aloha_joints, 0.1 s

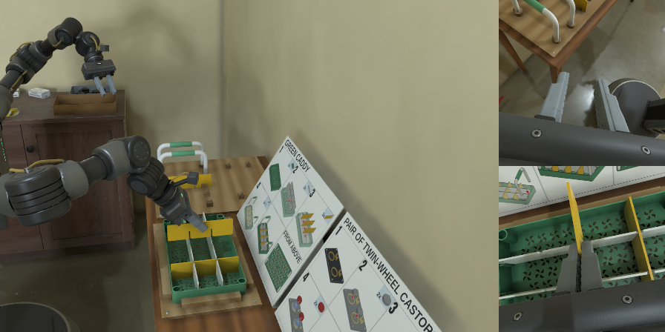R joints 129 60 -121 107 -64 -13 -38, 609 -463 911, 63 -10 -77, -16 -99 0, 2. L joints 123 62 -84 103 -72 42 -100, 493 287 1063, 20 -69 -69, -96 -27 0, 31. Torso joints 529. Base. Camera 290 -1487 1606, 36 82 -44, 92 -39 3
[2.144, 1.078, -1.472, 1.793, -1.257, 0.741, -1.754, 0.28, 2.248, 1.053, -2.107, 1.862, -1.118, -0.230, -0.658, 0.02, 0.529, 0.000, 0.000, 0.000]

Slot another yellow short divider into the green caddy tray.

[2.145, 1.077, -1.472, 1.792, -1.258, 0.741, -1.754, 0.28, 2.252, 1.065, -2.109, 1.858, -1.120, -0.228, -0.673, 0.00, 0.529, 0.000, 0.000, 0.000]
